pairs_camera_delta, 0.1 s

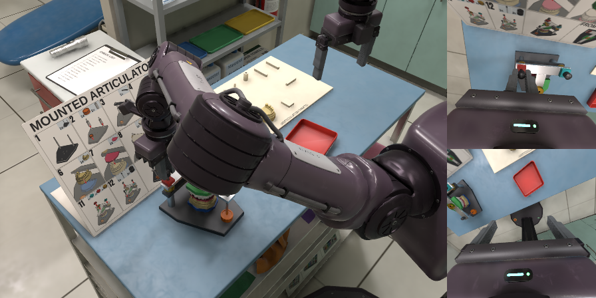R 254 -179 830, -1 70 72, 90 -31 32, 110. L -128 49 854, -2 69 72, 61 -56 56, 15. Base. Camera 791, 1 -70 -72

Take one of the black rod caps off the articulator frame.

R: position x=+1 y=+0 z=+0 rotation rx=+0.1 ry=-0.1 rz=+0.1 | L: position x=+2 y=-5 z=-17 rotation rx=-0.1 ry=-0.1 rz=+0.0 grip=-15 | base forward=+0 left=+0 turn_left=+0.0
